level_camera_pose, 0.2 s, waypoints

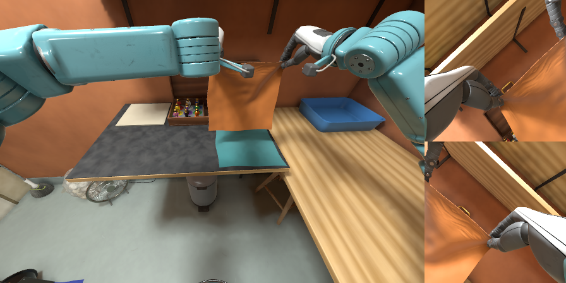R 217 115 472, -13 73 67, -15 -68 71, 0, tips 15 42 125, 21 52 126, 4 51 126. L 10 116 458, 6 73 68, -6 68 -73, 0, tips 15 -41 125, 23 -49 125, 4 -48 125. Base. Head -3 43. Camera 427, 0 68 73, 100 0 0
R554529368487573567485432571000t500500500i500500500m500500500 L503529364506573568494568427000t500500500i500500500m500500500 B500500500 E500500

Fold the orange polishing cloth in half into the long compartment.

Rt502517494i499488495m501493497 L503529365506573568494568427000t502481493i497513495m501505497 B612500500 E500499
